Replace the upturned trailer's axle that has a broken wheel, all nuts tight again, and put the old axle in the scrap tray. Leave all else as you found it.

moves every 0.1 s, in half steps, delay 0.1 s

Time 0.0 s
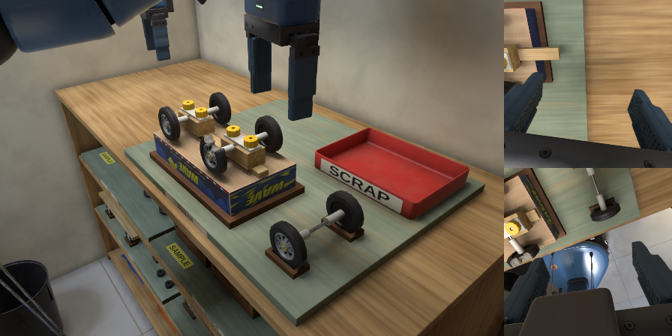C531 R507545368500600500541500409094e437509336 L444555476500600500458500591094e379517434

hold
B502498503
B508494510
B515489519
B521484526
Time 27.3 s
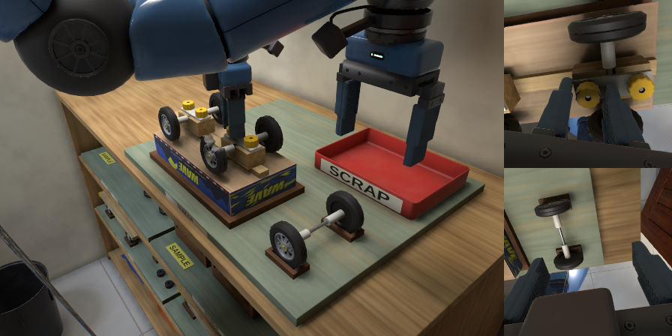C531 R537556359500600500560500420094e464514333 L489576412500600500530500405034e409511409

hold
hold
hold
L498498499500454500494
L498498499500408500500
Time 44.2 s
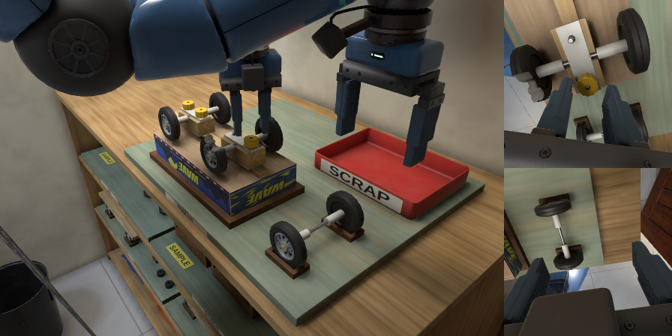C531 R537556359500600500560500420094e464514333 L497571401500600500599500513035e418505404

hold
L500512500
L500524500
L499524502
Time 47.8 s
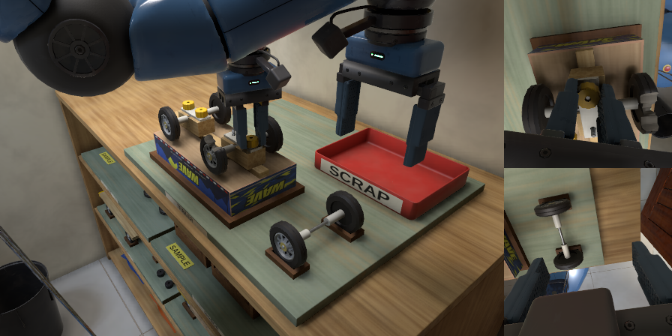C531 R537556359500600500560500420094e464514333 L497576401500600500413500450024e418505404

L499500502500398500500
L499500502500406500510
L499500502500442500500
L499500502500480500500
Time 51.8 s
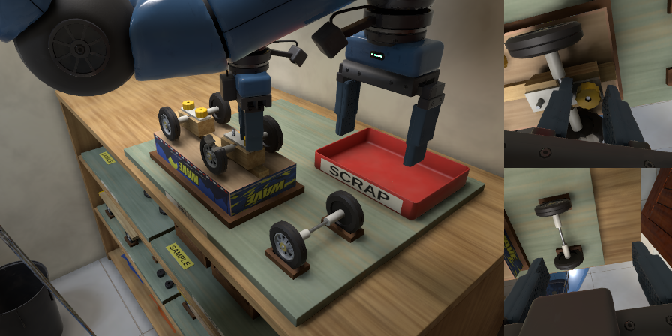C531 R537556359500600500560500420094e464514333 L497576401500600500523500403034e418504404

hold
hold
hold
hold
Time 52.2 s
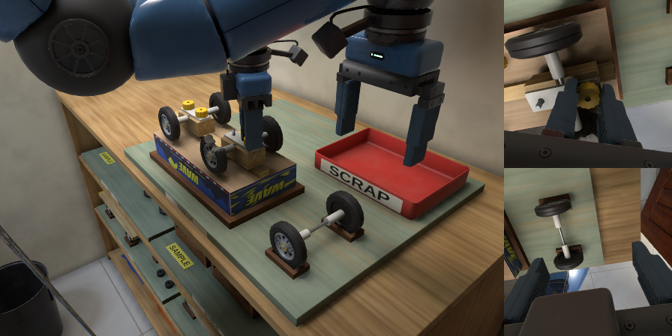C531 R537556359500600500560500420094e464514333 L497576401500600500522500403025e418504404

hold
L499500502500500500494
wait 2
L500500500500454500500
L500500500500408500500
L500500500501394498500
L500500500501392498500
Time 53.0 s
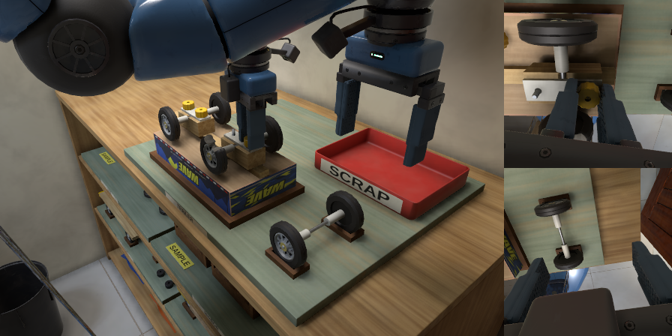C531 R537556359500600500560500420094e464514333 L497576401500600500562500422025e418505404

L500500500500392500500
L500500500500394500500
L500500500500392500500
L500500500500392500500
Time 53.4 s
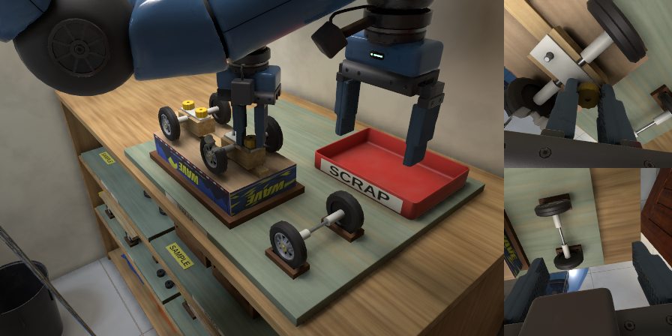C531 R537556359500600500560500420094e464514333 L497576401500600500600500492025e418505404

L500500500500392500500
L500500500500392500500
L500500500500392500500
L500500500500392500500
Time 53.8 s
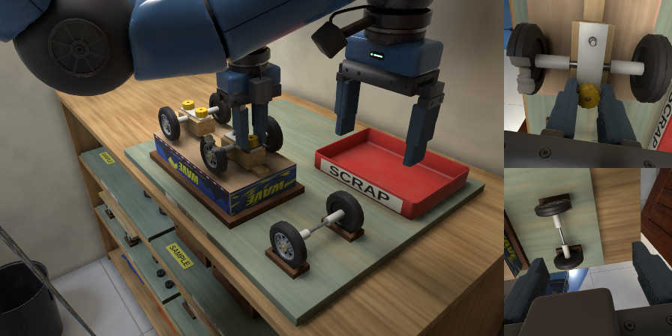C531 R537556359500600500560500420094e464514333 L497576401500600500574500568025e418505404

L500500500500392500500
L502500501500392500500
L502500501500392500500
L502500501500392500500
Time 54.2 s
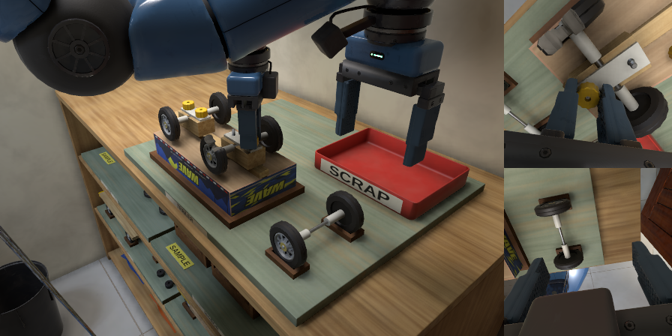C531 R537556359500600500560500420094e464514333 L497576401500600500501500600025e418505404

L502500501500392500500
L502500501500392500500
L502500501500392500500
L501500503500392500500
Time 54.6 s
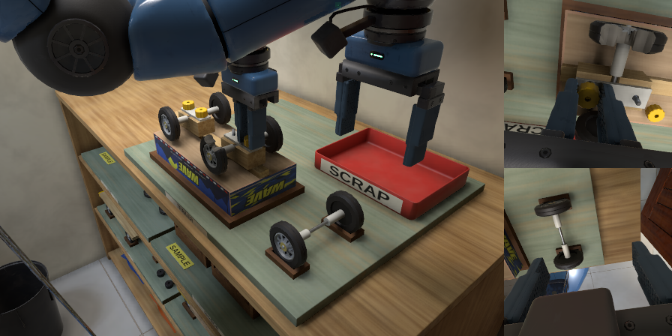C531 R537556359500600500560500420094e464514333 L497576401500600500427500568025e418505404

L501500503500392500500
L501500503500392500500
L501500503500392500500
L499500502500392500500
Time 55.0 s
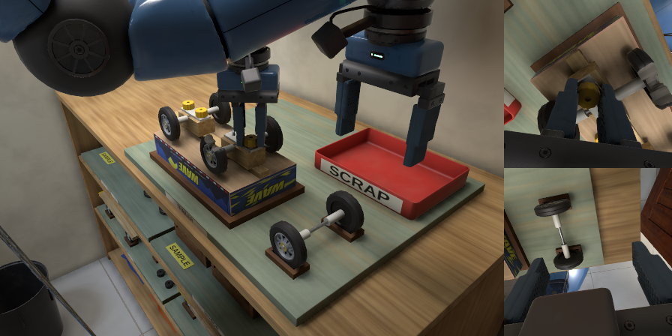C531 R537556358500600500560500420094e464514333 L497576401500600500400500493025e418505404

L499500502502392501500
L499500502500392500500
L499500502500392500500
L499500502500400500510
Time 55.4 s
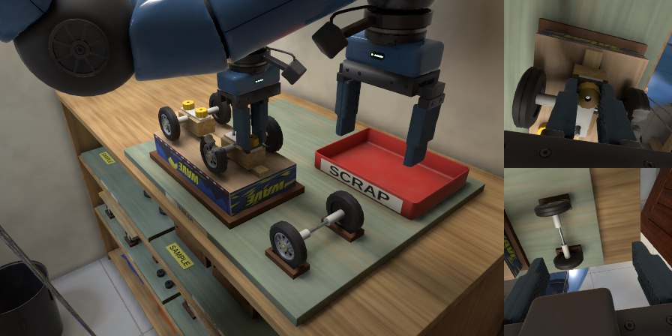C531 R537556359500600500560500420094e464514333 L497576401500600500437500422025e418505404

L499500502500438500500
L499500502500478500500
hold
L500498500500508500500
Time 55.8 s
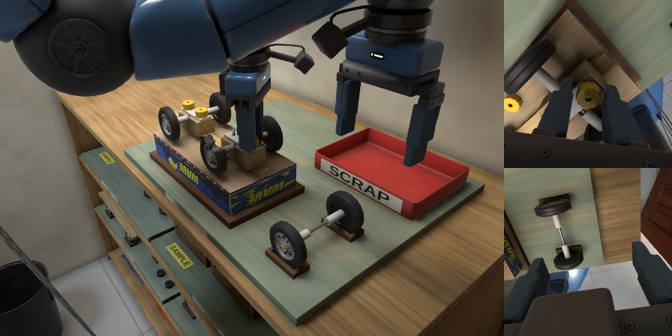C531 R537556359500600500560500420094e464514333 L497576402500600500471500404035e418505404

L498498499500546500500
L499500497500586500500
L500500500500604500500
L500498500500608500500
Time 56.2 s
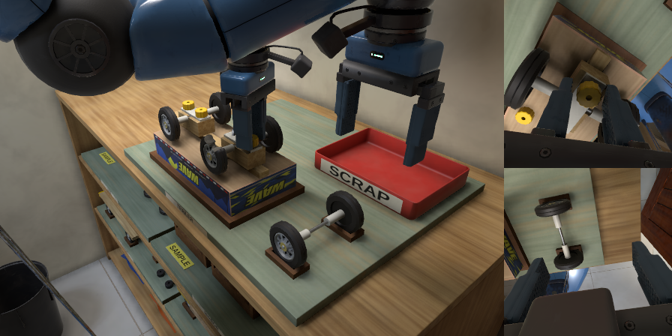C531 R537556359500600500560500420094e464514333 L497576401500600500433500426035e418505404

L500498500500608500500
L500500500500608500500
L500500500500608500500
L500500500500606500500
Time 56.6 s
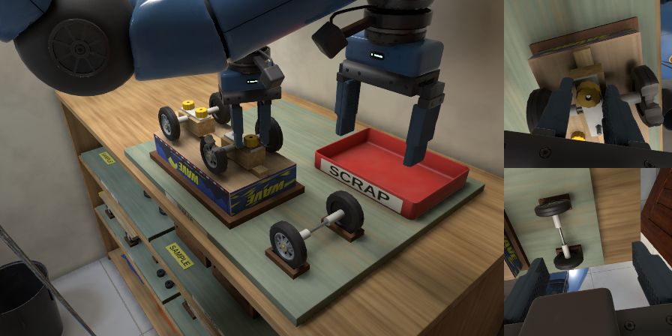C531 R537556359500600500560500420094e464514333 L497576401500600500400500499035e418505404

L500500500500606500500
L498498499500608500500
L498498499500608500500
L500500500500608500500
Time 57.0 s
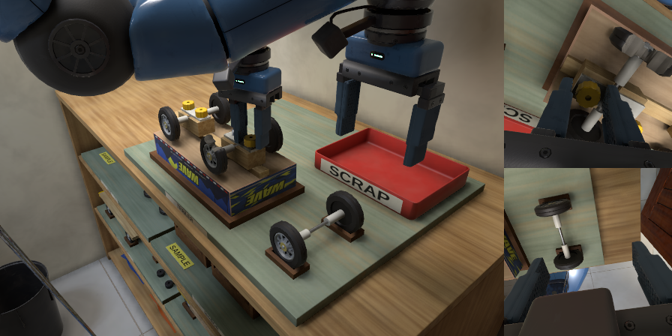C531 R537556359500600500560500420094e464514333 L497576401500600500431500572035e418505404

L500500500500608500500
L500498500500608500500
L500500500500608500500
L500500500501608498500
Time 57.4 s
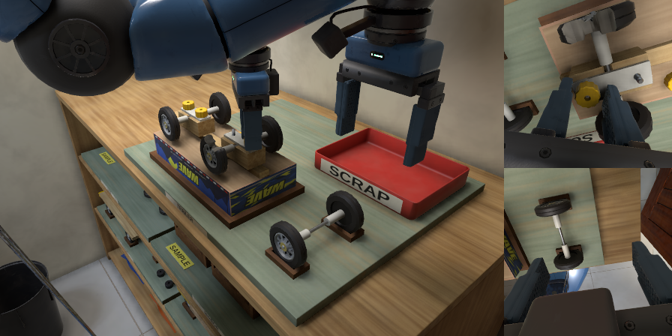C531 R537556359500600500560500420094e464514333 L497576401500600500507500600035e418505404

L500498500501608498500
L498498499500608500500
L498500499500608500500
L500500500500608500500
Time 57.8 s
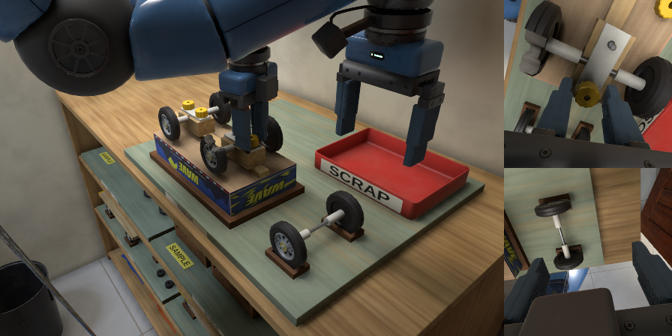C531 R537556359500600500560500420094e464514333 L497576401500600500578500563035e418505404

L500500500502608501500
L500500500500608500500
L500500500500608500500
L499498502500606500500
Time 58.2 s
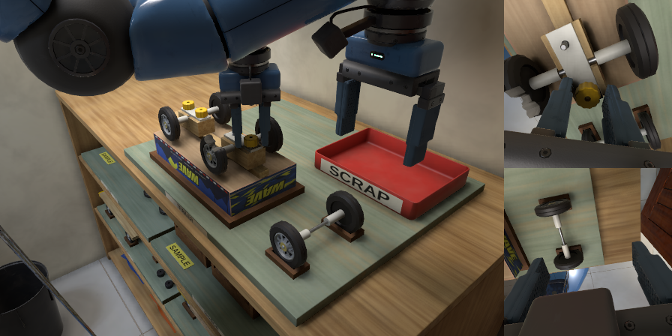C531 R537556359500600500560500420094e464514333 L497576401500600500599500486035e418505404

L498498499500608500500
L500500500500608500500
L500500500500608500500
L500498500500600500500
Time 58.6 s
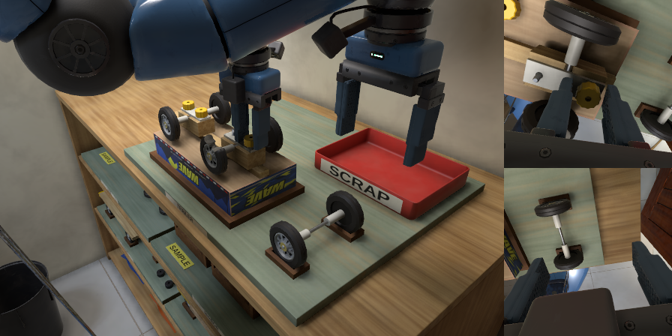C531 R537556359500600500560500420094e464514333 L497576401500600500557500418035e418504404

L498500499500562500500
hold
hold
L500498500500500500486
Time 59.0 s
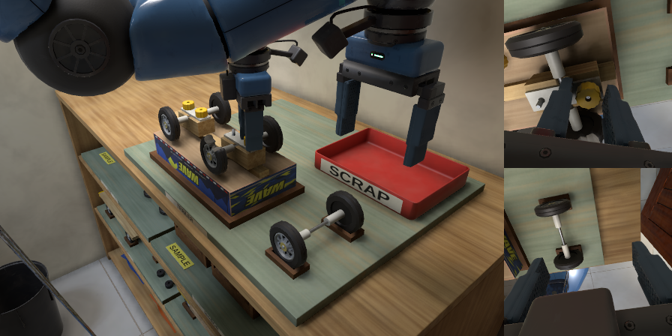C531 R537556359500600500560500420094e464514333 L497576401500600500523500403035e418505404

hold
hold
hold
hold
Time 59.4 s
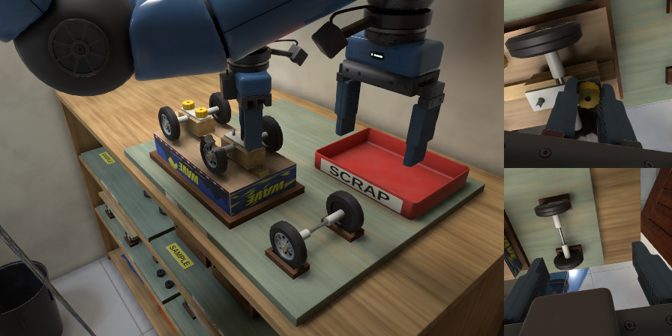C531 R537556359500600500560500420094e464514333 L497576401500600500522500403025e418505404

hold
L500500500501454498494
L500500500501408498500
L500500500500394500500
L500500500500394500500
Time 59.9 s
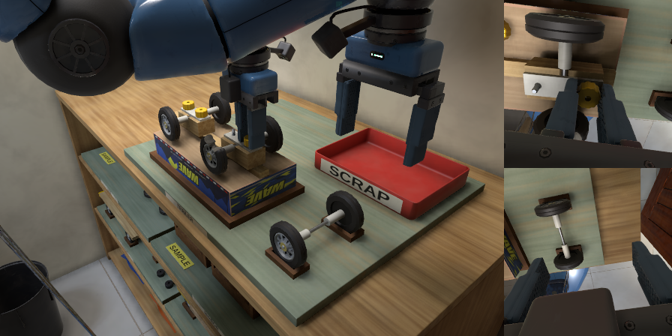C531 R537556359500600500560500420094e464514333 L497576401500600500570500428025e418505404

L500500500500392500500
L500500500500392500500
L500500500500392500500
L500500500500392500500
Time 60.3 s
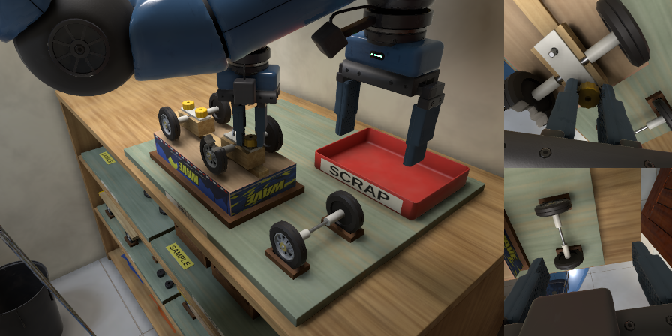C531 R537556359500600500560500420094e464514333 L497576401500600500600500502025e418505404

L500500500500392500500
L500500500500392500500
L500500500500392500500
L500500500500392500500
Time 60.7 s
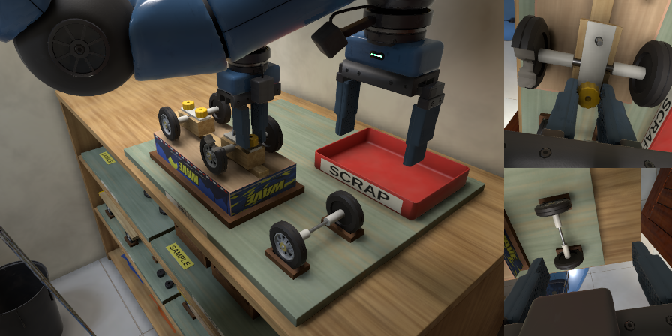C531 R537556359500600500560500420094e464514333 L497576401500600500566500575025e418505404

L500500500500392500500
L500500500500392500500
L500500500500392500500
L500500500500392500500
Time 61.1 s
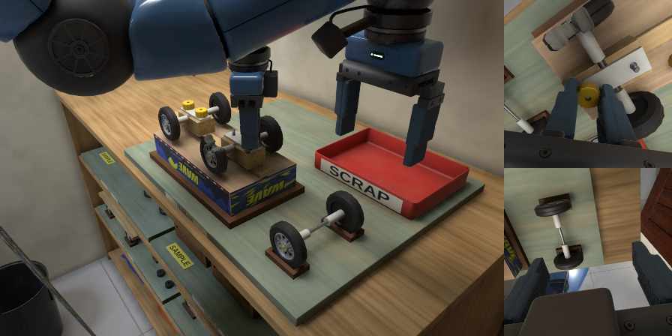C531 R537556359500600500560500420094e464514333 L497576401500600500490500600025e418505404

L500500500500392500500
L500500500500392500500
L500500500500392500500
L500500500500392500500
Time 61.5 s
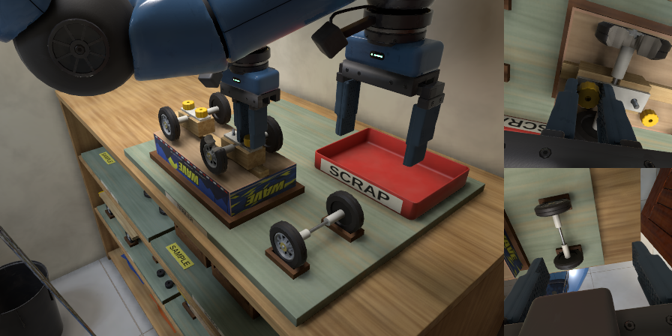C531 R537556359500600500560500420094e464514333 L497576401500600500420500561025e418505404

L500500500500392500500
L499500502500392500500
L499500502500392500500
L499500502500392500500
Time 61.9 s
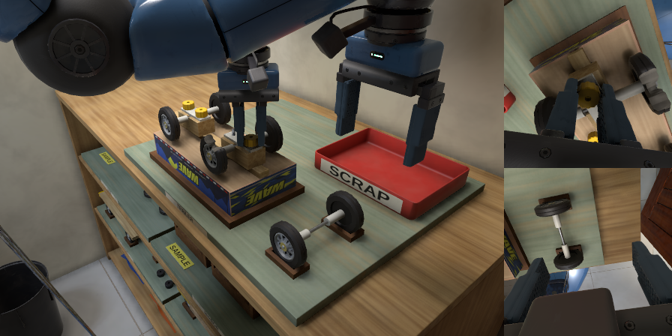C531 R537556359500600500560500420094e464514333 L497576401500600500401500483025e418505404

L500500500500392500500
L500500500500392500500
L500500500500392500500
L500500500500400500510
